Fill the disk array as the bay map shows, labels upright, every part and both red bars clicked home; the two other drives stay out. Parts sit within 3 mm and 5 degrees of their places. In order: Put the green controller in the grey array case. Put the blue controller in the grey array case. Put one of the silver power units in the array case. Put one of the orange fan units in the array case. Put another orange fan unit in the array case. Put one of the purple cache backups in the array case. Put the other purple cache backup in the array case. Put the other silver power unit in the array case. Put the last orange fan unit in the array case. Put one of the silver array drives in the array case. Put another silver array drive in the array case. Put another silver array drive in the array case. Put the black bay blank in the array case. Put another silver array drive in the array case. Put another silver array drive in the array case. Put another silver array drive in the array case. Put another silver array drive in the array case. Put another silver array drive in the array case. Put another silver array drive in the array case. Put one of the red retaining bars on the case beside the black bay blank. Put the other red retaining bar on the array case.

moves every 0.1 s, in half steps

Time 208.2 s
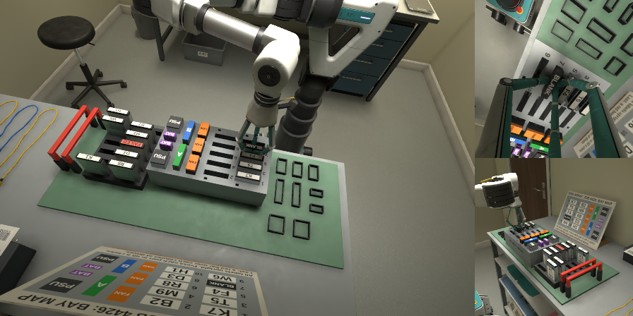C557 R526651355499600497481497402006t500484696i503506695m497506696e457575416

R500492500t500498500m499500500
R501484502t500498500i501500500m499500500
R499468503t500499499m499500499
R495450503
R477442508
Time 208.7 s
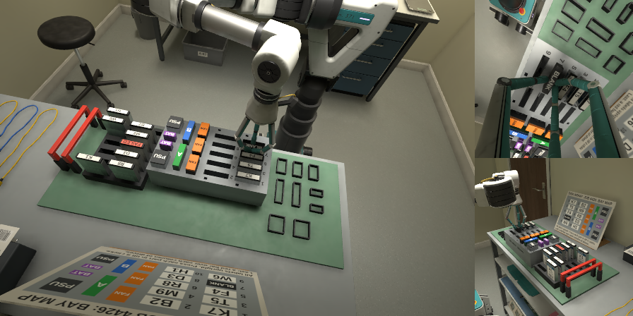C557 R525647355499600499480499402012t500480696i505506695m494507696e457574416

R451446513m501499500
R417462519t500499501i504502501m496501501
R388478525t500497502i509504502m491504502
R368488529t500498502i511504503m490504502
R360494531t500499502i509503503m492503502
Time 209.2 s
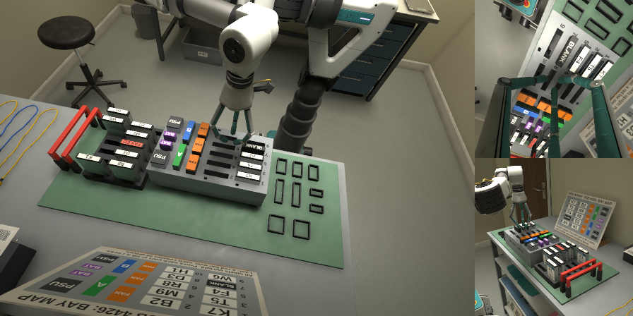C557 R507641359500600499480499402025t500478698i515510698m485510698e453575430

R358498531m495501501
R358498531i503501501m497501501
R358498531501500502500t500500501
R358498531
R358498531
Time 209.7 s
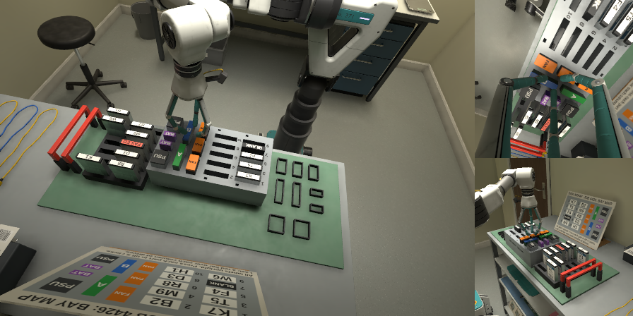C557 R479641364500600499480499402030t500478700i518511699m482511699e450581450

R357498529501500502500
R358496531
R358496531
R358496531501498502500
R358496531
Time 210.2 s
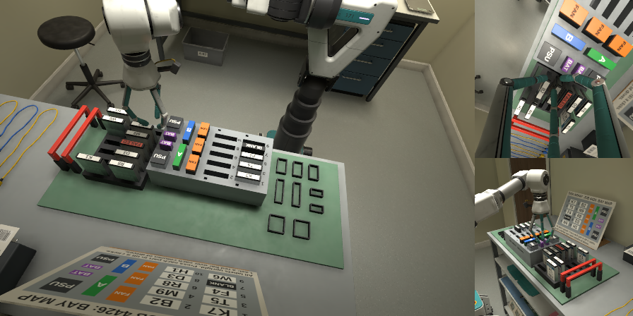C557 R451641370500600500481500402030t500478700i518511699m482511699e450584460

R356498532
R358498531
R367504530
R380512525
R412522519
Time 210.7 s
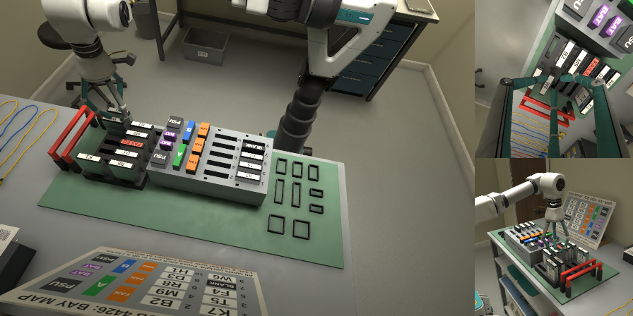C557 R424642375500600500481500402030t500478700i518511699m481511699e451584463

R445526514
R474520507
hold
R499502503
hold
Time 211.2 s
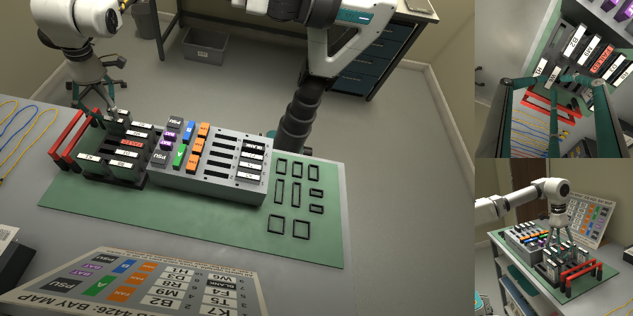C557 R419646376500600500481500402030t500478700i518511699m481511699e451585463

hold
hold
R506510501
R506522501
R506528501
R503528501t500503500i499499500m502499500
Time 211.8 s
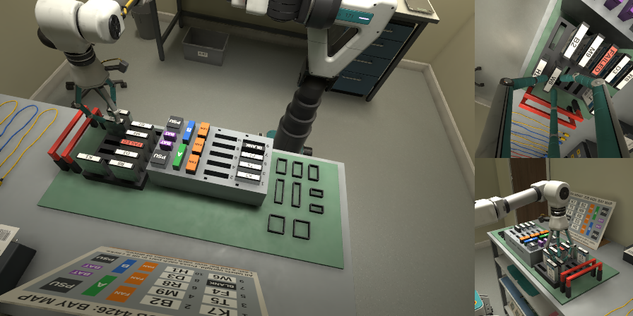C557 R419649376499600500481500402030t500478700i518511699m482511699e451585463

R503520501t500506500i497498500m504498500
hold
R504504502t500506500i497498500m504498500
Rt500501499i497498500m504497500
Rt500502499i500499500m500499500
